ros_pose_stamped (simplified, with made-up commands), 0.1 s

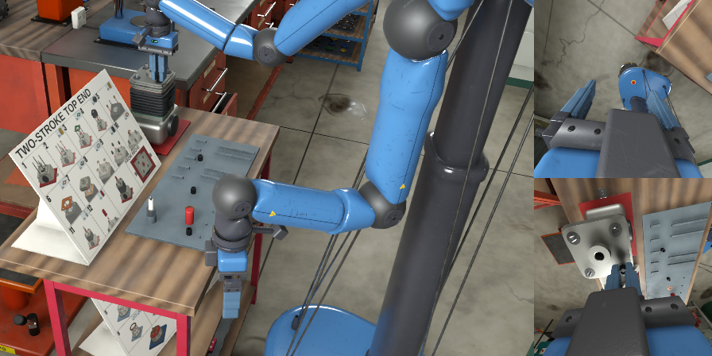R 609 -355 1016, 0 0 -100, -98 20 0, 12. L 347 347 940, 0 0 -100, 17 -99 0, 94. Base. Camera 309 1145 1775, -1 -81 -58, -100 -4 8
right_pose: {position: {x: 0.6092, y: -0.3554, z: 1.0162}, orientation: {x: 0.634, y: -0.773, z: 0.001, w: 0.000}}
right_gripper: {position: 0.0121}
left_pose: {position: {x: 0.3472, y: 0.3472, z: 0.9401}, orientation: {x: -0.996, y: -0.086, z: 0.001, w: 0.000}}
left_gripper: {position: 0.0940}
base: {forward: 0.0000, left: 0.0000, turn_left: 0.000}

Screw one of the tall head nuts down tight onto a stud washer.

right_pose: {position: {x: 0.6097, y: -0.3554, z: 1.0161}, orientation: {x: 0.444, y: -0.896, z: -0.002, w: -0.002}}
right_gripper: {position: 0.0001}
left_pose: {position: {x: 0.3475, y: 0.3470, z: 0.9401}, orientation: {x: -0.996, y: -0.086, z: 0.001, w: 0.000}}
base: {forward: 0.0001, left: 0.0001, turn_left: 0.000}
